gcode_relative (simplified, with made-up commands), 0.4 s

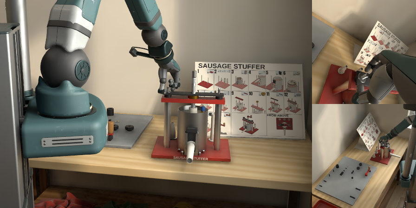R 394 353 1056, 0 0 -100, 71 70 0, 24, tips 16 19 106, 17 72 108, 7 43 74. Base. Camera 63 -1047 1391, 19 95 -25, 98 -20 1

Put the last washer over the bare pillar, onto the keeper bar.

G91 G1 X-0.5 Y5.1 Z22.8 A0.0 B0.0 C0.5 S20.1
M100 (thumb) 0.0 2.4 0.0
M100 (index) 0.0 -2.2 -0.1
